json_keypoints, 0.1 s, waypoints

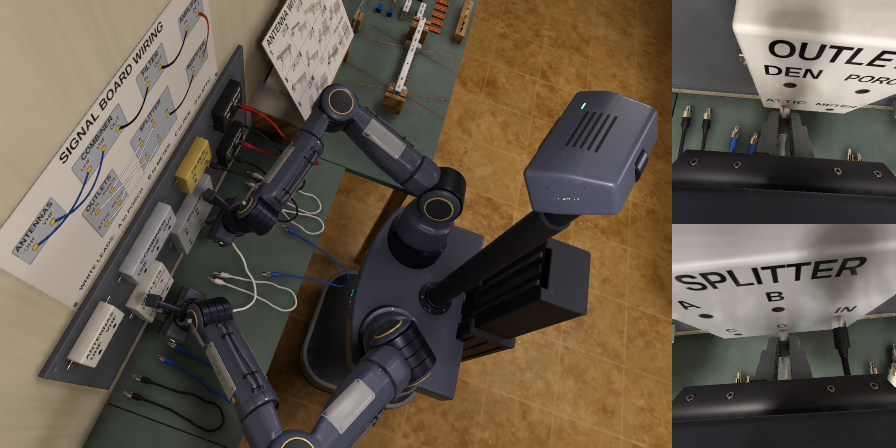R 580 39 929, 60 -1 -80, -2 -100 0, 12. L 582 273 928, 59 0 -81, -1 -100 0, 12. Base. Camera 287 410 1985, 0 -43 -91, -94 -31 15
{"right": {"points": [508.3, 40.1, 1024.6, 580.4, 54.7, 928.5, 579.9, 22.6, 928.6]}, "left": {"points": [510.5, 273.8, 1025.0, 581.4, 257.2, 928.2, 581.7, 289.4, 928.3]}, "base": [0.0, 0.0, 0.000]}

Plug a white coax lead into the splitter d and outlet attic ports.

{"right": {"points": [513.2, 39.3, 1023.5, 586.5, 48.6, 928.5, 586.4, 28.6, 928.5]}, "left": {"points": [517.4, 274.2, 1024.0, 589.7, 263.7, 928.2, 589.8, 284.0, 928.3]}, "base": [0.5, 0.8, 0.000]}
